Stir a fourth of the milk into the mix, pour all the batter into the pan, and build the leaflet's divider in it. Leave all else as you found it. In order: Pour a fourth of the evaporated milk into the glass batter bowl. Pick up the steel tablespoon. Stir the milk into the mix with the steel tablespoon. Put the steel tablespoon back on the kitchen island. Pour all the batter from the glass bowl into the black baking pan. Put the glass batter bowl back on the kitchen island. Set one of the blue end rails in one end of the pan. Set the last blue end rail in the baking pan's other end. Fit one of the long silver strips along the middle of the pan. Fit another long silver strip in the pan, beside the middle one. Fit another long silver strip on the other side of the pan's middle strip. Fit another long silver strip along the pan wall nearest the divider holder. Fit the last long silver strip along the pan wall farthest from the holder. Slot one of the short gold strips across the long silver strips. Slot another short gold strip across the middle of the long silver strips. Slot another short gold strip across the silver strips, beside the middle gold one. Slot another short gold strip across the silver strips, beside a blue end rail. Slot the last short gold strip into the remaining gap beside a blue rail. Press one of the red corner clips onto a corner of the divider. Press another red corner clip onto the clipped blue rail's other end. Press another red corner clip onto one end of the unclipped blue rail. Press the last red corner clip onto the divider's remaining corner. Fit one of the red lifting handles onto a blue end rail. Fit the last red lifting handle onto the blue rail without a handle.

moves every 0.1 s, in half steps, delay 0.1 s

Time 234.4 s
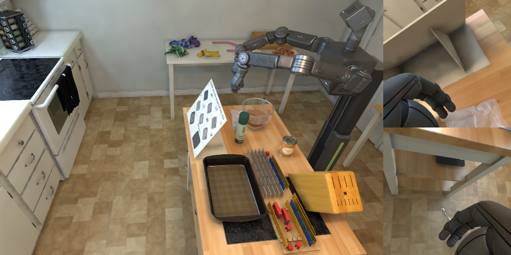C540 R600716678531585541450552430030t513518605i520560605m505561605r492534555l482533550e665638673 L577682566543588517582453532032t512483604i520439605m505438605r492466556l482467550e636620517

hold
hold
hold
hold
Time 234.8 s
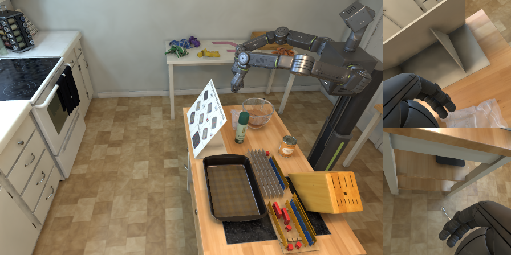C540 R600716678531585541450552430030t513518605i520560605m505561605r492534555l482533550e665638673 L577682566543588517582453532032t512483604i520439605m505438605r492466556l482467550e636620517

hold
hold
hold
hold
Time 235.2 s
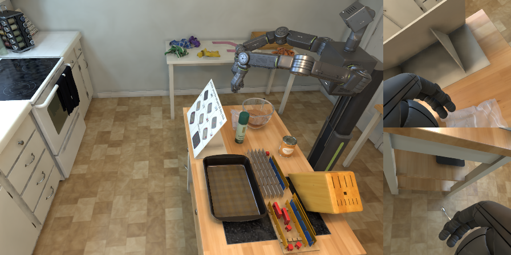C540 R600716678531585541450552430030t513518605i520560605m505561605r492534555l482533550e665638673 L577682566543588517582453532032t512483604i520439605m505438605r492466556l482467550e636620517

hold
hold
hold
hold
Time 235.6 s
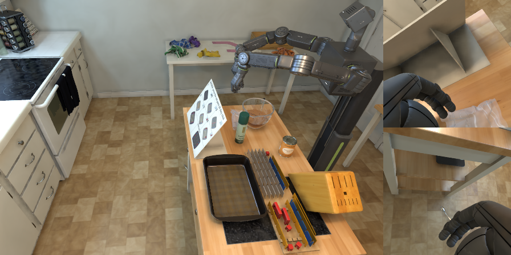C540 R600716678531585541450552430030t513518605i520560605m505561605r492534555l482533550e665638673 L577682566543588517582453532032t512483604i520439605m505438605r492466556l482467550e636620517

hold
hold
hold
hold
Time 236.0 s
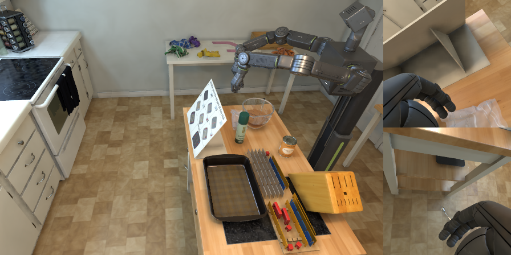C540 R600716678531585541450552430030t513518605i520560605m505561605r492534555l482533550e665638673 L577682566543588517582453532032t512483604i520439605m505438605r492466556l482467550e636620517

hold
hold
hold
hold
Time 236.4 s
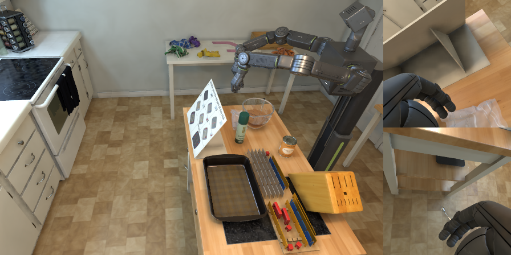C540 R600716678531585541450552430030t513518605i520560605m505561605r492534555l482533550e665638673 L577682566543588517582453532032t512483604i520439605m505438605r492466556l482467550e636620517

hold
hold
hold
hold
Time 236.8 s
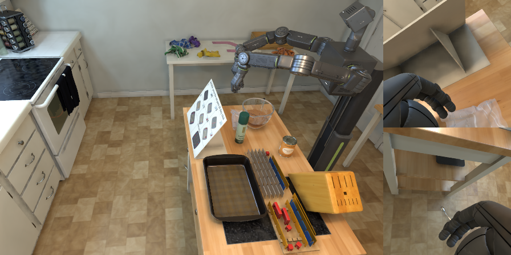C540 R600716678531585541450552430030t513518605i520560605m505561605r492534555l482533550e665638673 L577682566543588517582453532032t512483604i520439605m505438605r492466556l482467550e636620517

hold
hold
hold
hold
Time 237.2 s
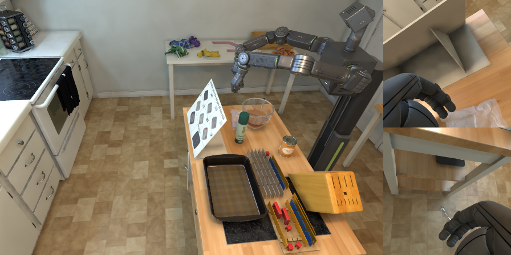C540 R600716678531585541450552430030t513518605i520560605m505561605r492534555l482533550e665638673 L577682566543588517582453532032t512483604i520439605m505438605r492466556l482467550e636620517

hold
hold
hold
hold
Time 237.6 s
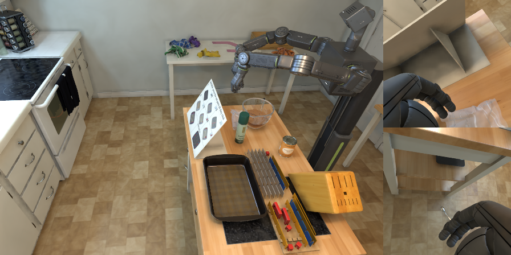C540 R600716678531585541450552430030t513518605i520560605m505561605r492534555l482533550e665638673 L577682566543588517582453532032t512483604i520439605m505438605r492466556l482467550e636620517

hold
hold
hold
hold
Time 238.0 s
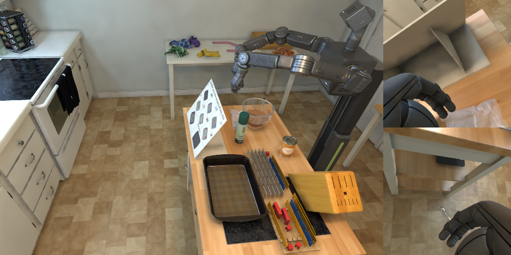C540 R600716678531585541450552430030t513518605i520560605m505561605r492534555l482533550e665638673 L577682566543588517582453532032t512483604i520439605m505438605r492466556l482467550e636620517

hold
B500496501
B501490502
B502483504
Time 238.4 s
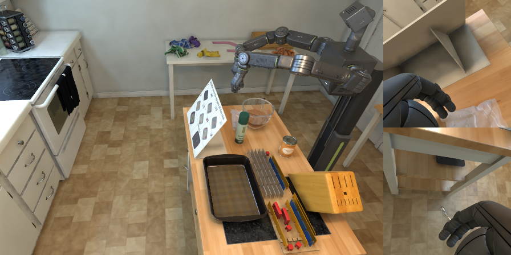C540 R600716678531585542450552430030t513518605i520560605m505561605r492534555l482533550e665638673 L577682566543588517582453532032t512483604i520439605m505438605r492466556l482467550e636620517

B503477505
B504470506
B505465507
L502498502 B506459509
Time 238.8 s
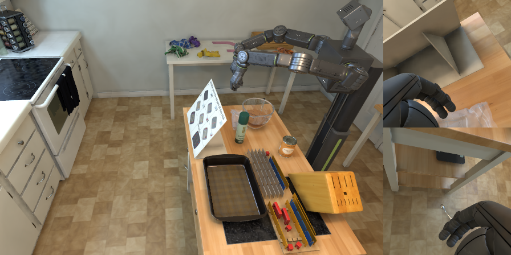C540 R598716685531585542451552430030t513518605i520560605m505561605r492534555l482533550e663638682 L577682573543588518582453533032t512483604i520439605m505438605r492466556l482467550e636620526

B506454510
B506450511
B507447512
B508443512
